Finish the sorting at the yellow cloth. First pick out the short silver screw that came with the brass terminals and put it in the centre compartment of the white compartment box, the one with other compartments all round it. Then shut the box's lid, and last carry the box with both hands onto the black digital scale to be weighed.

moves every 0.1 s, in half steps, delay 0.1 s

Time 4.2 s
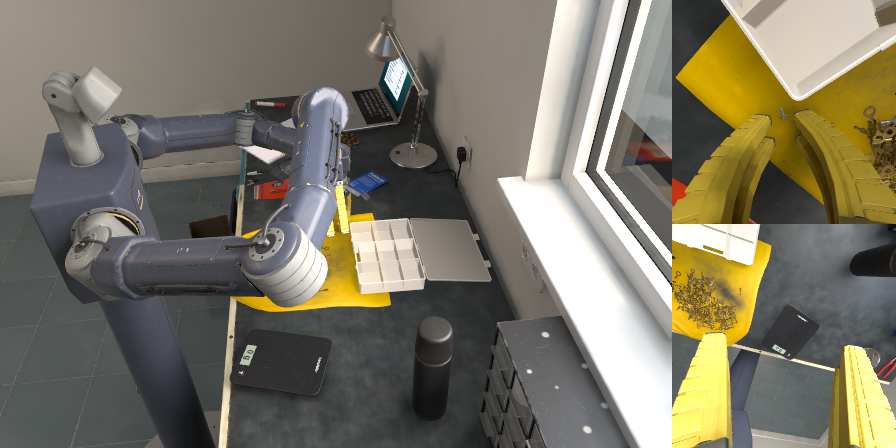C540 R486698487500600500528500404110e475655403 L485793595500600500460500408024e414733643

L500510500
L500510500
L500510500
L500508500500498500496
L500500500500500500500
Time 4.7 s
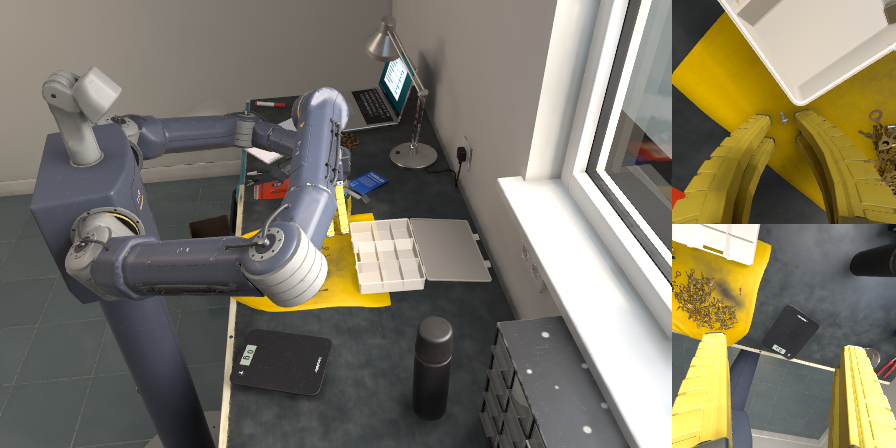C540 R486698487500600500528500404110e475655403 L485795595500600500460500408024e414734643

hold
hold
hold
hold
hold
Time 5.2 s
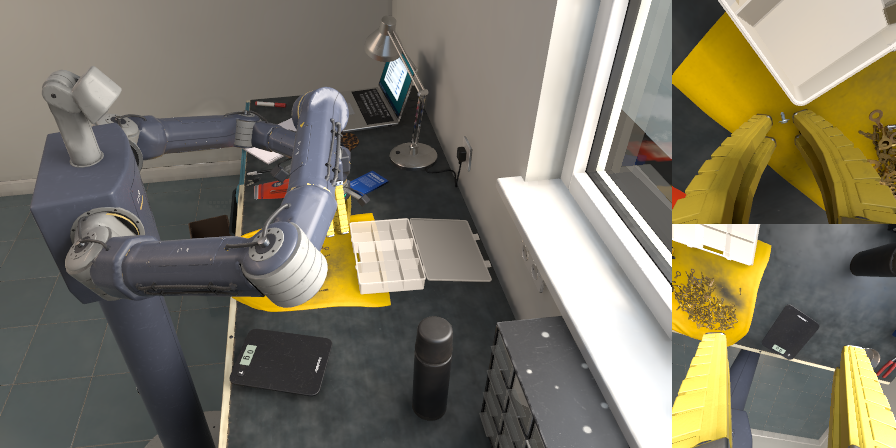C540 R486698487500600500528500404110e475655403 L485795595500600500460500408022e414734643

L500500500500500500496
L500500500500500500509
hold
hold
hold
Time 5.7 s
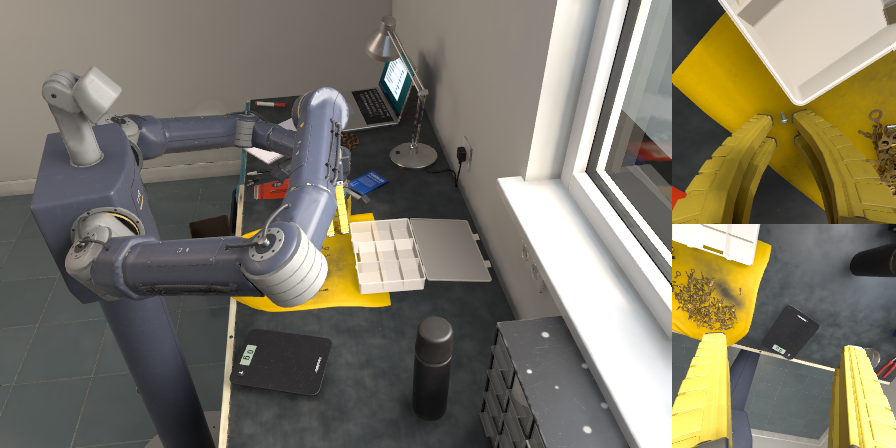C540 R486698487500600500528500404110e475655403 L485795595500600500460500408020e414734643

hold
hold
hold
L500502500
L500504500500498500490
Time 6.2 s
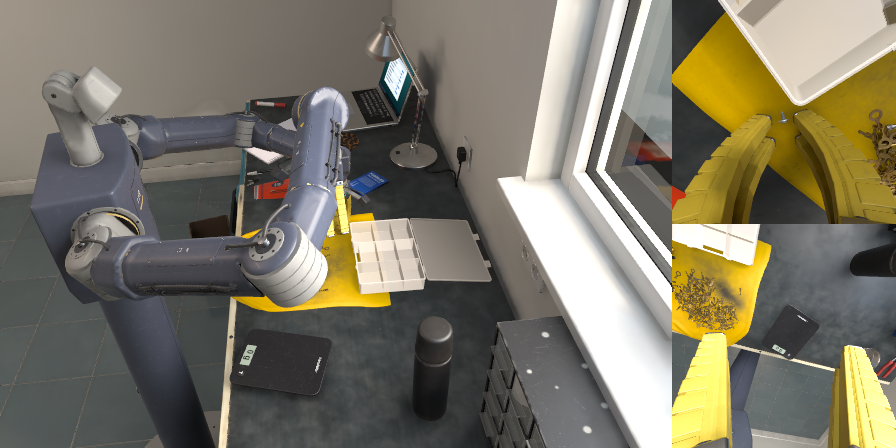C540 R486698487500600500528500404110e475655403 L485795595500600500460500408023e414734643

L500504500500498500490
L498504500500500500490
hold
L500502500500500500491
hold
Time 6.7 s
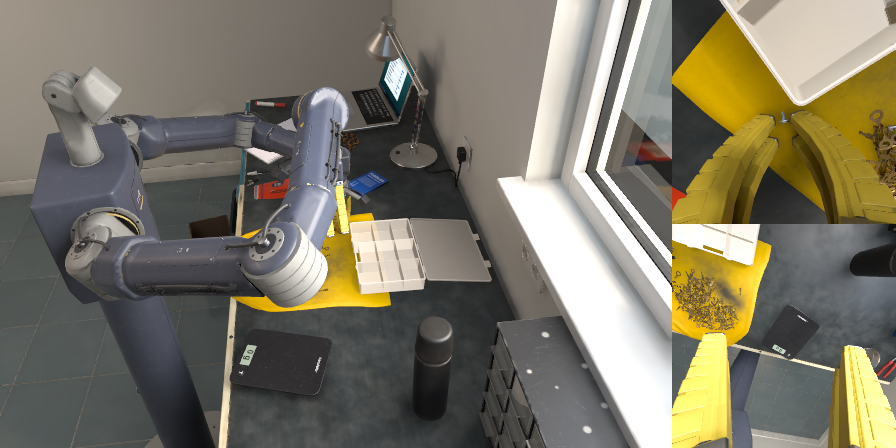C540 R486698487500600500528500404110e475655403 L485795595500600500460500408015e414734643

hold
hold
hold
hold
hold
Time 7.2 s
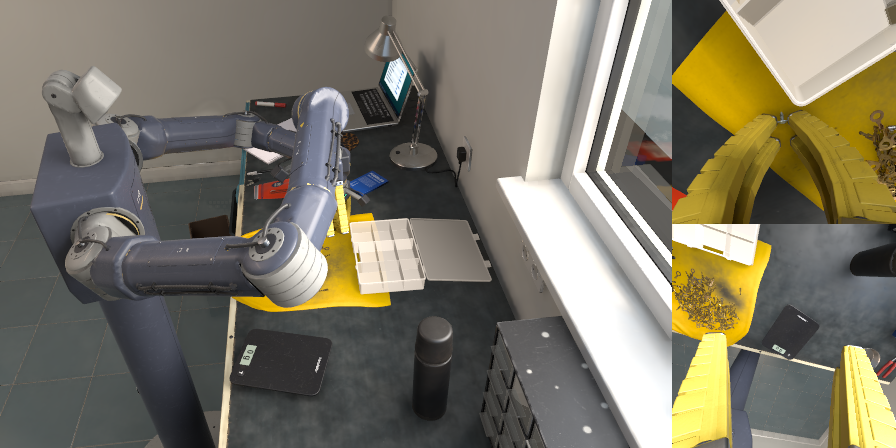C540 R486698487500600500528500404110e475655403 L485795595500600500460500408011e414734643

L500502500500500500497
L500502500500500500497
hold
hold
hold
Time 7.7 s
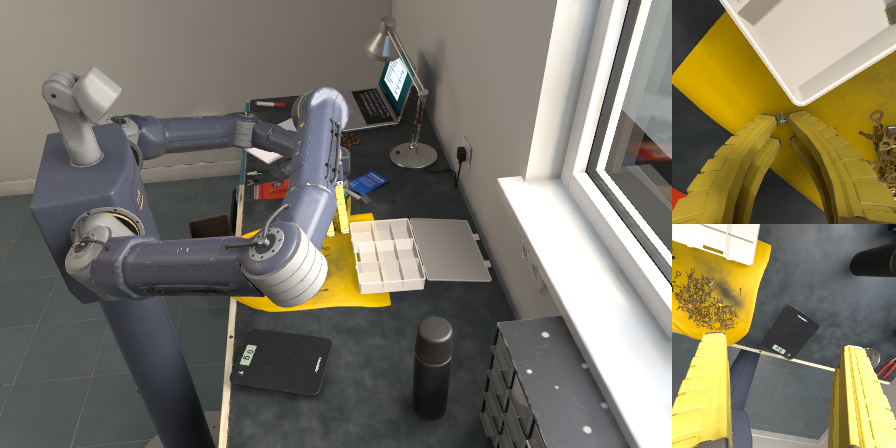C540 R486698487500600500528500404110e475655403 L485795595500600500460500408011e414734643

hold
hold
hold
hold
hold
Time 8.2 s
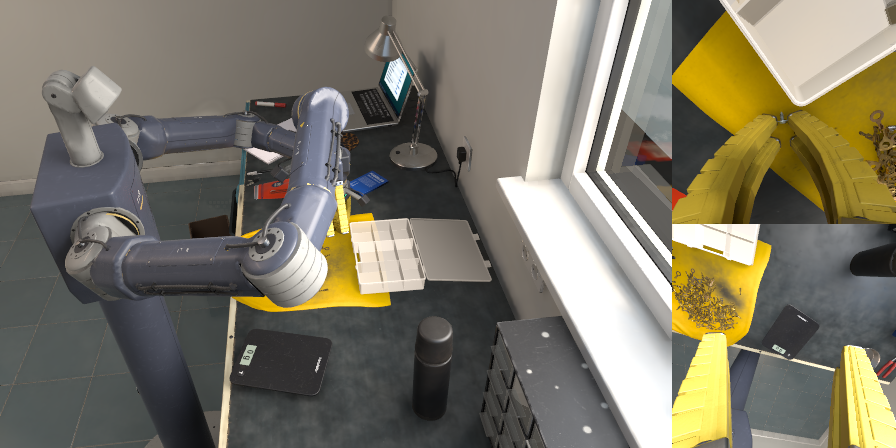C540 R486698487500600500528500404110e475655403 L485795595500600500460500408011e414734643

hold
hold
hold
hold
hold
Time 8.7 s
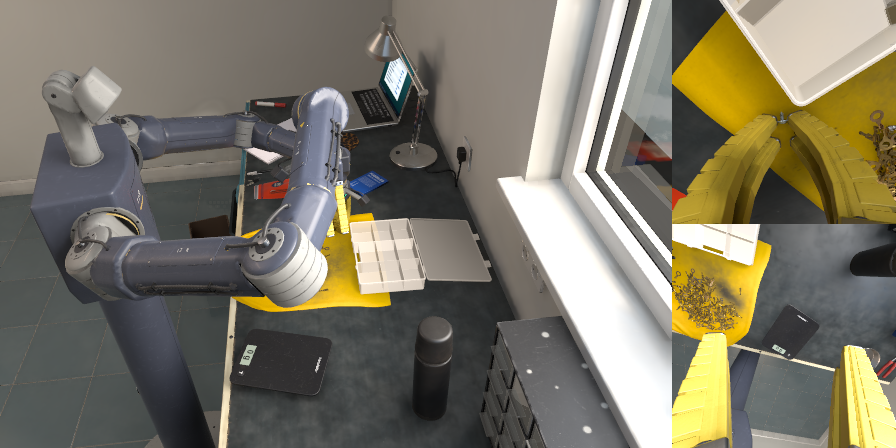C540 R486698487500600500528500404110e475655403 L485795595500600500460500408011e414734643

hold
hold
hold
hold
hold
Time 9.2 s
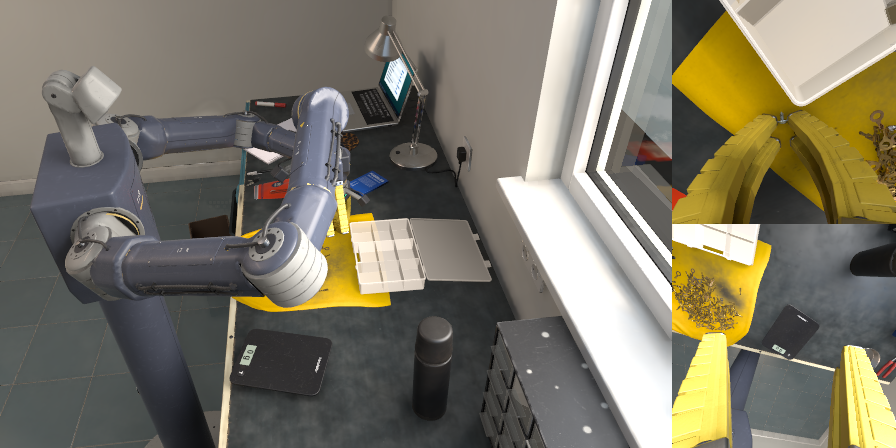C540 R486698487500600500528500404110e475655403 L485795595500600500460500408011e414734643

hold
hold
hold
hold
hold
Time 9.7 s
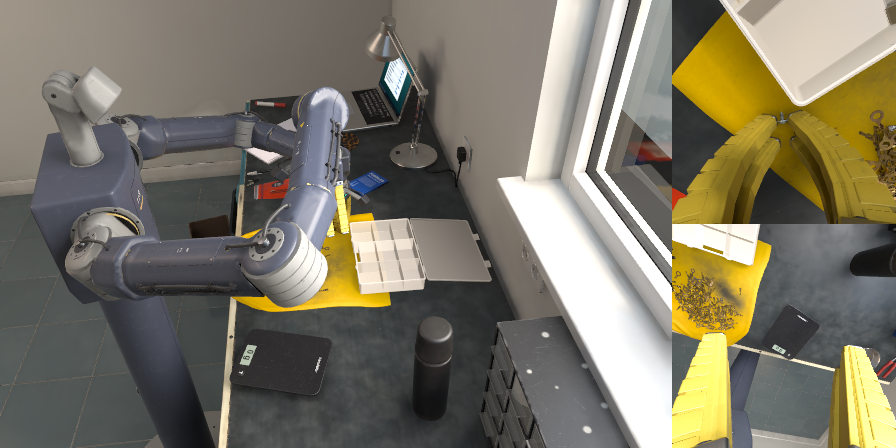C540 R486698487500600500528500404110e475655403 L485795595500600500460500408011e414734643

hold
hold
hold
hold
hold
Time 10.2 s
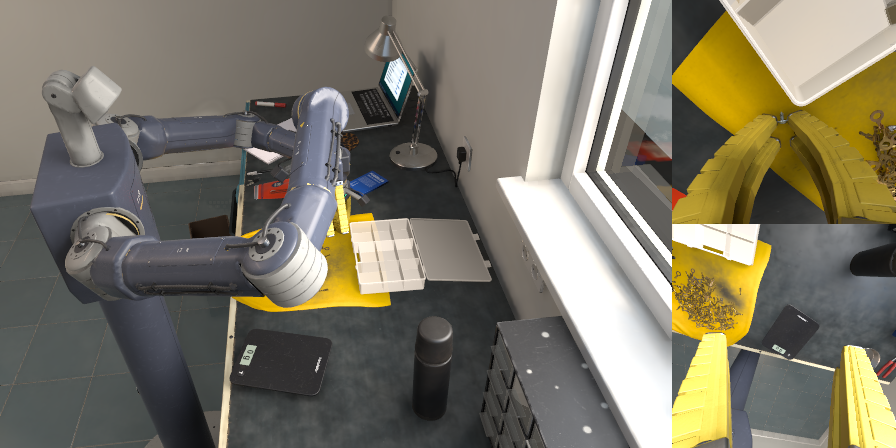C540 R486698487500600500528500404110e475655403 L485795595500600500460500408011e414734643

hold
hold
hold
hold
hold
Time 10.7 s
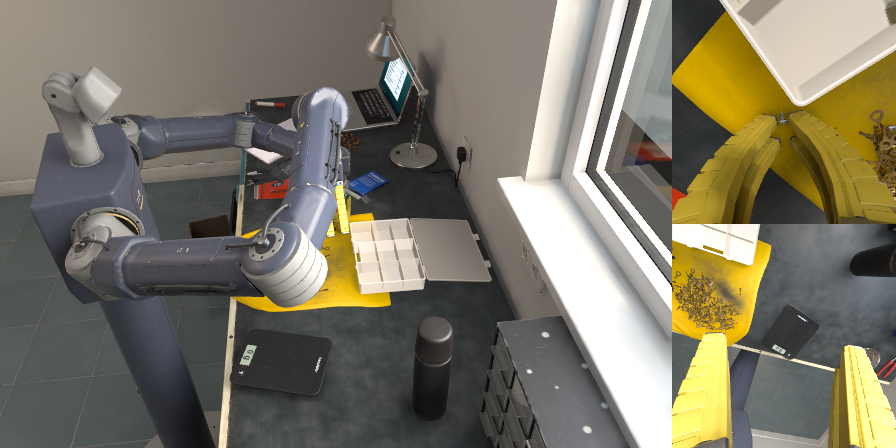C540 R486698487500600500528500404110e475655403 L485795595500600500460500408011e414734643

hold
hold
hold
hold
hold
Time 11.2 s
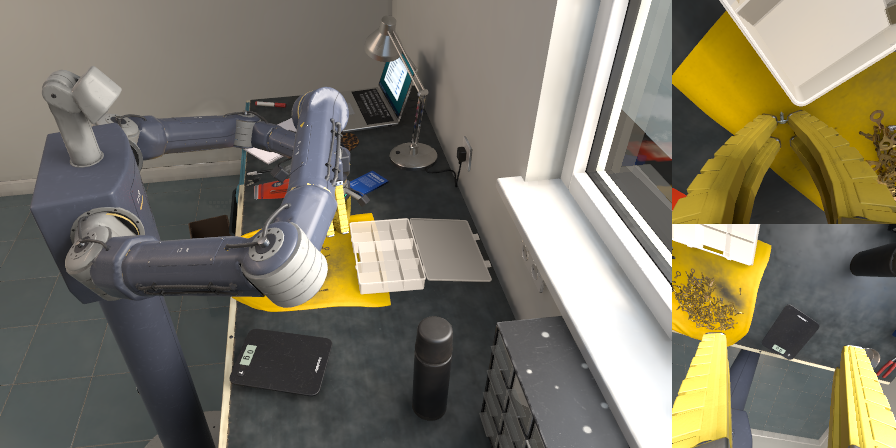C540 R486698487500600500528500404110e475655403 L485795595500600500460500408011e414734643

L500486500
L500468500
L500446500
L501430498
L513422487500496500500
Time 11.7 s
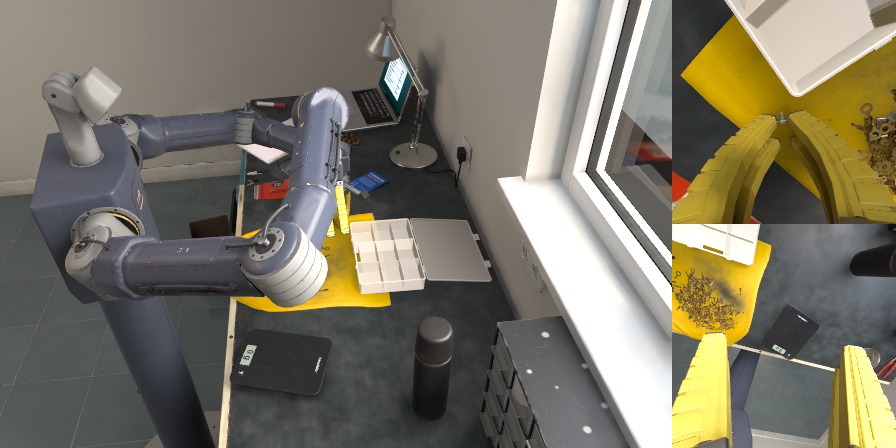C540 R486698487500600500528500404110e475655403 L485787595500600500460500408011e415728645

L526428473500490500500
L543456455500482502500
L556482441500476502500e563484446
L562496434500476500500e565490437
L562498434500476500500e560494434
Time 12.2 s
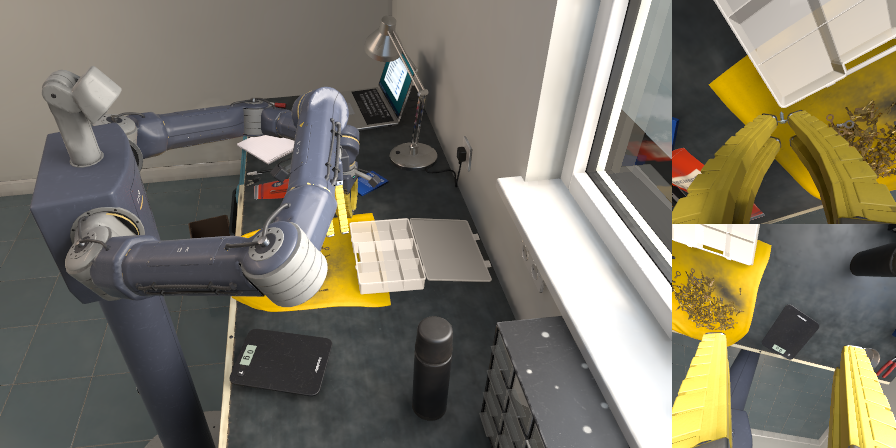C540 R486698487500600500528500404110e475655403 L496774584500600500475500403011e429721634

L560500432502474500500e560486432
L562500432501474498500e555486429
L562500434500474498500
L561502436500476498500
L553510440501478498500e540490429
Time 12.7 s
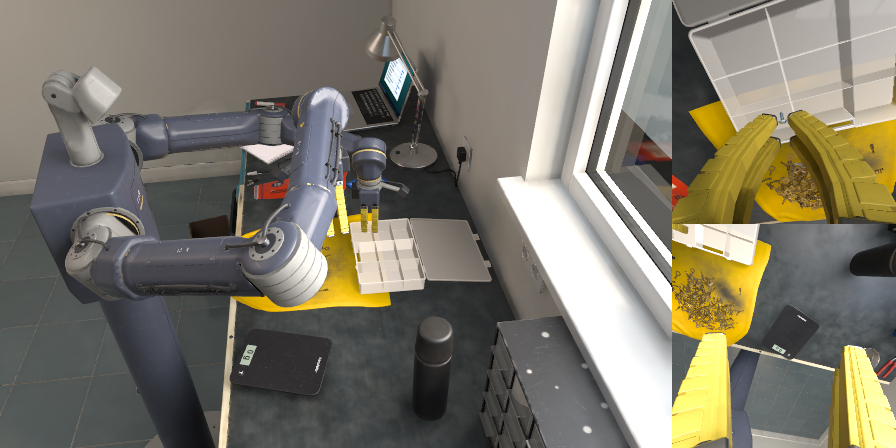C540 R486698487500600500528500404110e475655403 L512774565499600500499500400011e444718613

L544520450501482498500
L528526473500488498500
L512528489
L502518500
hold
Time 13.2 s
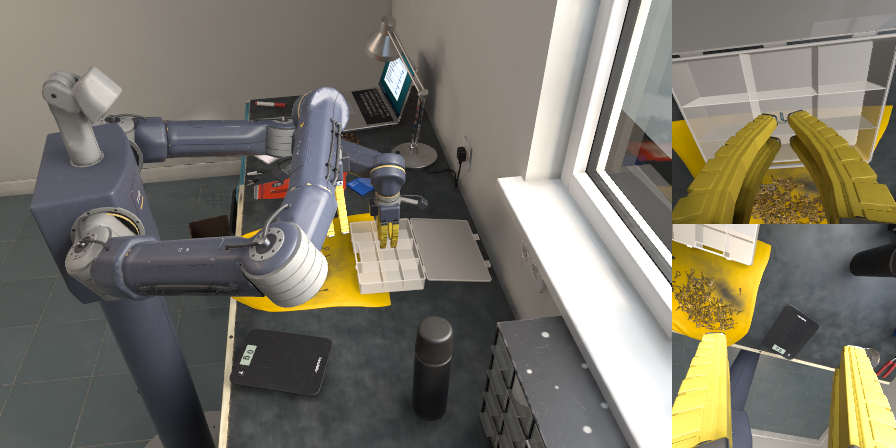C540 R486698487500600500528500404110e475655403 L520780556499600500511500401011e448720603

hold
hold
L500516500
L500534500
L500546500
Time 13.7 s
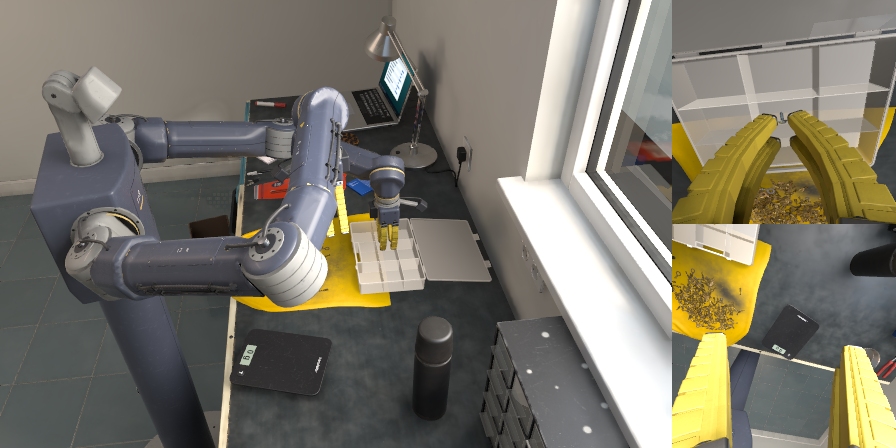C540 R486698487500600500528500404110e475655403 L520782556500600500510500401011e448722602

L500548500
L498544500
L498534499
L500520500
hold
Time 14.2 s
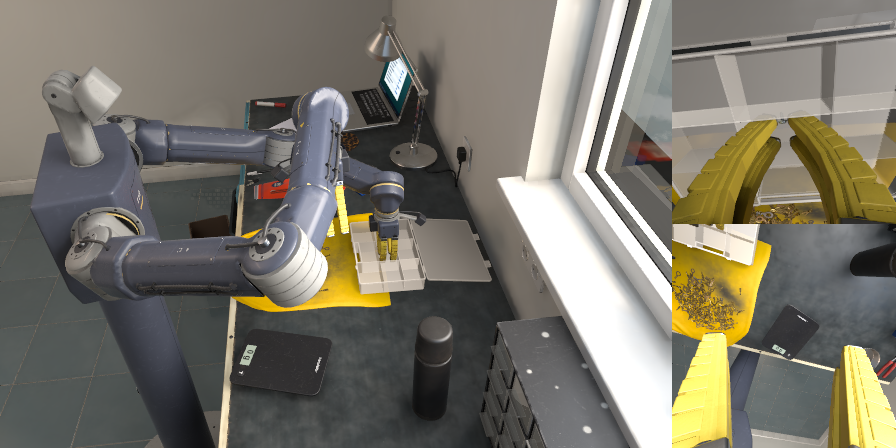C540 R486698487500600500528500404110e475655403 L520793556500600500510500401011e447728600

hold
hold
L500500500500500500508
hold
hold
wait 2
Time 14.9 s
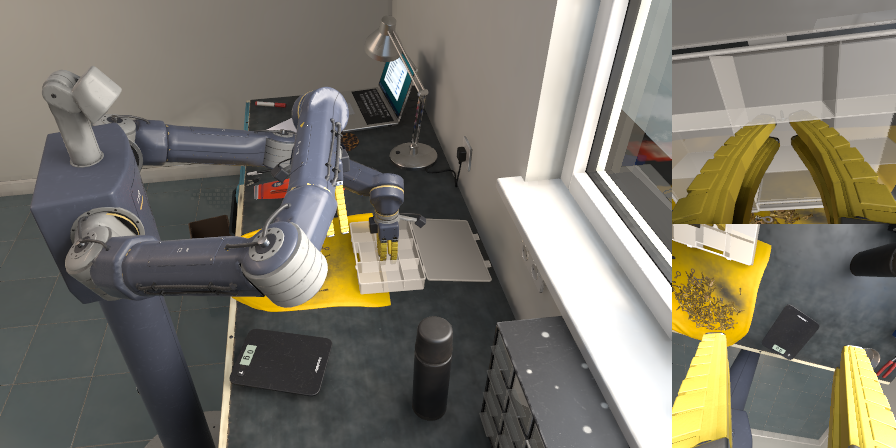C540 R486698487500600500528500404110e475655403 L520794556500600500510500401020e447728600

hold
R503504503 L500492500
R504514509 L500478500
R509526519500502500495 L500462500
R515538529500504500500 L500448500
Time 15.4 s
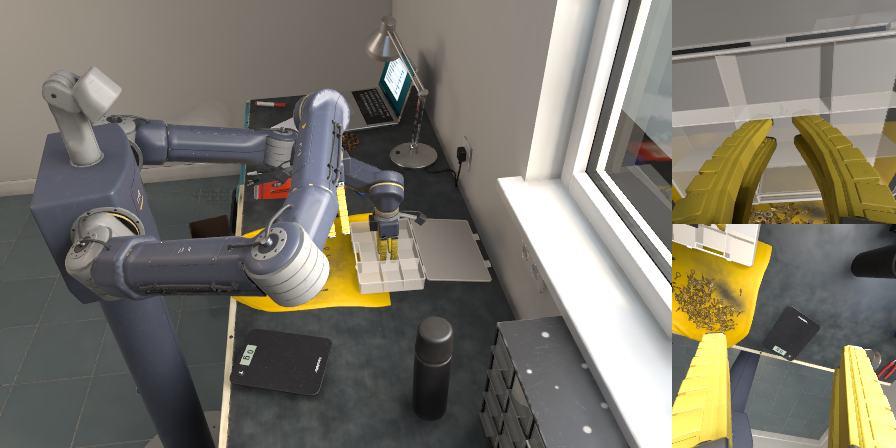C540 R487701489500600500527500404110e476657405 L520789556500600500510500401021e447725602

R521550536500506500489 L503446505498498499500
R525558543500506500500 L508450517493496496500
R526562547500504500494 L515462529486494491500
R526564549500504500500 L525474545478492487500e474520545
R528566547501506498494 L530484555473488484504
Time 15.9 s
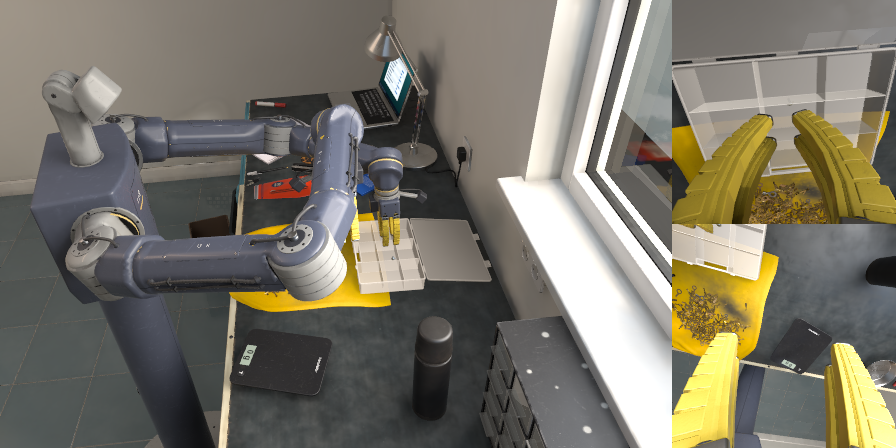C540 R494717501499600499522500403094e483665416 L524777562507599490514489402021e444722610

R526566549501506498500 L530488557473488482500
R526564549502506500494 L530486557473488482506
R526564547502506500500 L530486557473486482500
R528564547500506498493 L533486558473486482500
R528564549500506498500 L533486558473488482500
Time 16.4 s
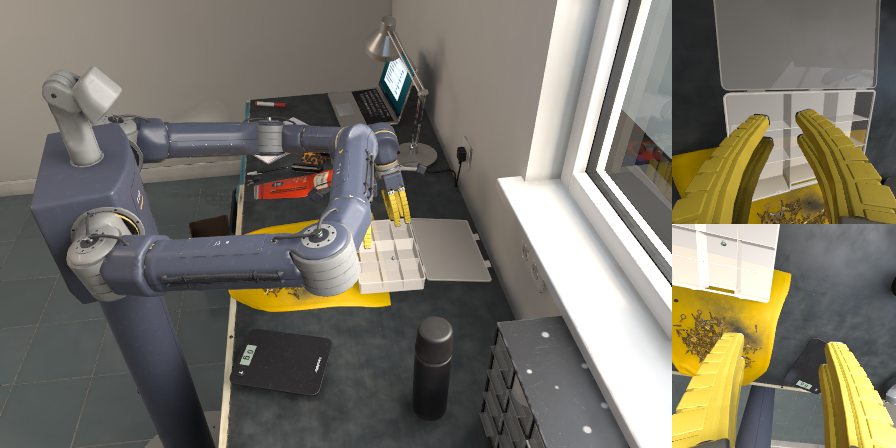C540 R502735514500600499517500401079e489676429 L533773578525591467522462410028e436730621

R526566549502506500493 L531486558473488482503
R526564547502506500500e511552547 L530486557473486482500
R526562547501506498493 L530484557473486480500
R523564552501504498500 L530486557473488480500
R516560558500504500500 L531492552473488482500
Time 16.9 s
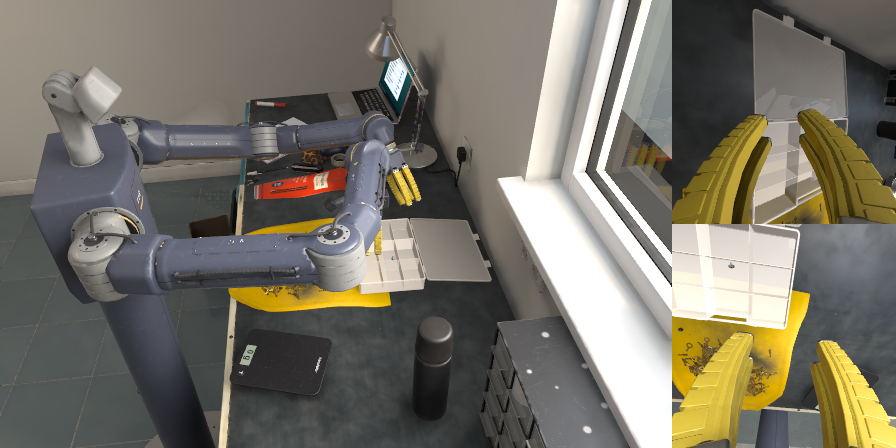C540 R509753527500600500511500401067e492688443 L541769593544574449523436426033e430736625

R509554564 L531504542473486482500
R502550567501502498500 L529522528473486482503
R495546571 L526538512473486482500
R492544570 L525546502475486481500
R491544566 L522548499477488483500
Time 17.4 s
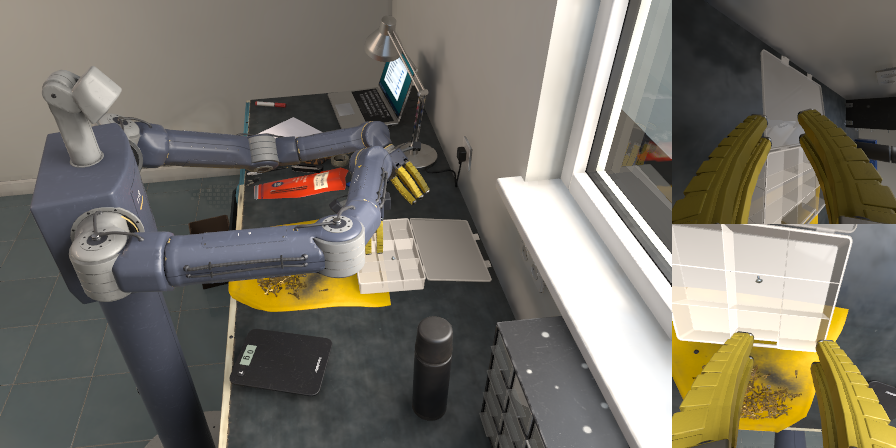C540 R509767546499600500510500400067e491697463 L549775600561551439519417448033e428745619

R494546553 L523546492483492488503
R498546535e490538535 L525542486490494492497
R498540517 L522534480
R498532507 L518528481
R500520502 L512518489
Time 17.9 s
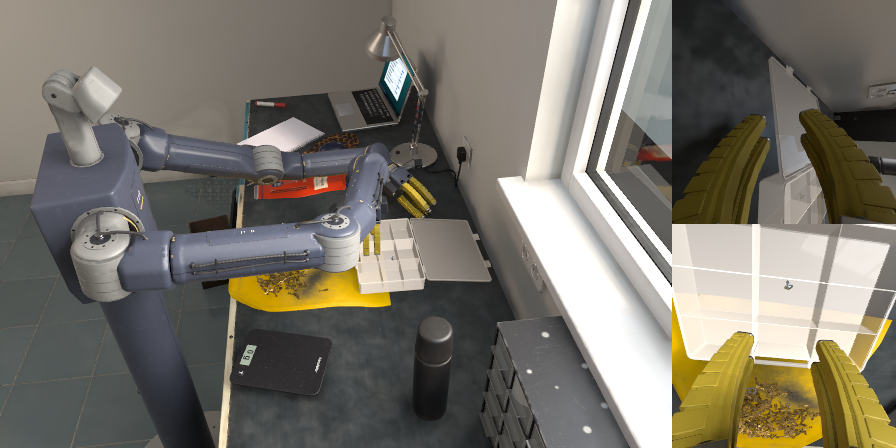C540 R508778555500600500510500400067e489706472 L555786597566542438515411457036e434746610

R500508500
L501502498
hold
hold
hold
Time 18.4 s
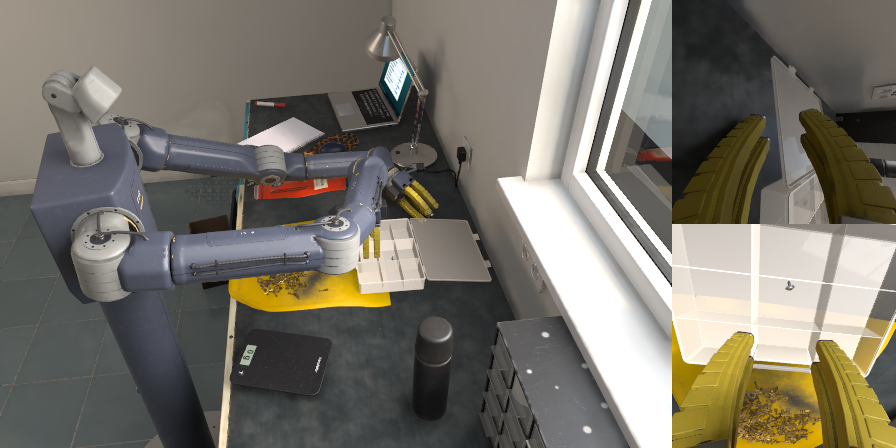C540 R508779555500600500510500400067e489706472 L555786596566542438516411457036e435745608

hold
R500506500 L497502495499502502500
R500512500 L495502487497504503500
R500514500 L493500481495504503500
R500514500 L493502481493504504500
R500514500 L491502481493504504500
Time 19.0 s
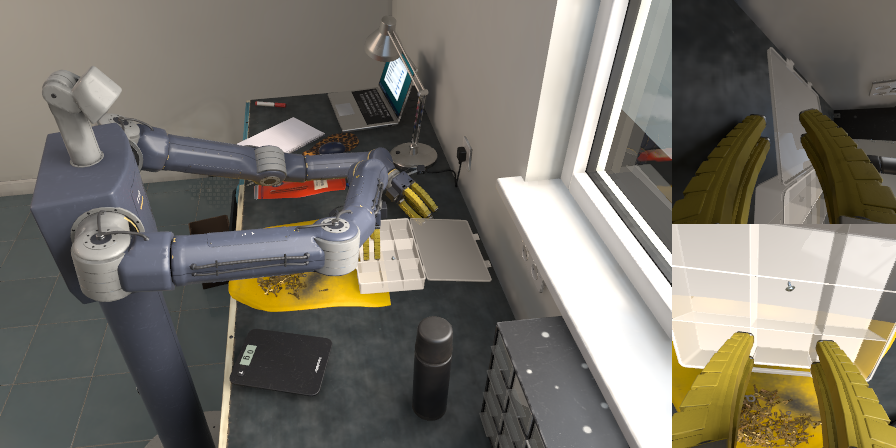C540 R508782555500600500510500400067e489708472 L554787593563541435517410460036e435745608

R500516500 L491502481495504505500
R500514500 L492504483495504505500
R500510500 L496500484496504501500
R500508500 L505496488499502494500
L513492493503500489500
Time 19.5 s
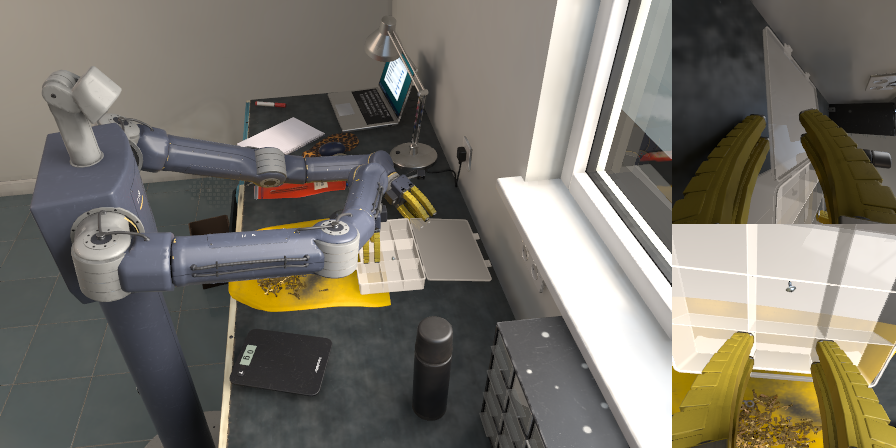C540 R508784555500600500510500400067e488710472 L553787588561539431517409462036e436746606

L517488496504498485500
L519486495506498482500
L521484495509500479500
L519482493511500477500
L517480494510502475500
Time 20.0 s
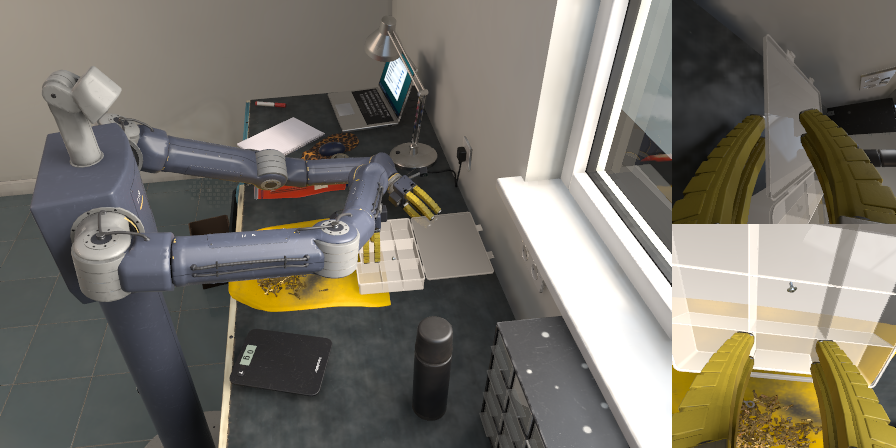C540 R508784555500600500510500400067e488710472 L558783587568533434500410456036e436747604

L517480492510504475500
L517476492512504472500
L514472490514504472500
L513466493518506471500
L512462491520508471500
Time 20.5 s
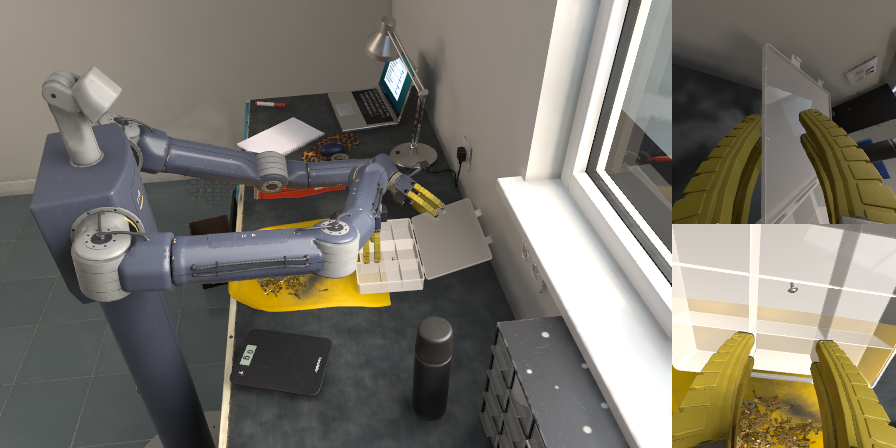C540 R508784555500600500509500400067e488710472 L562776585572523434476420446036e437747602

L508462492520512471500
L500466492520514473500
L490472492521518476500
L480480494522522478500
L476482493520522481500
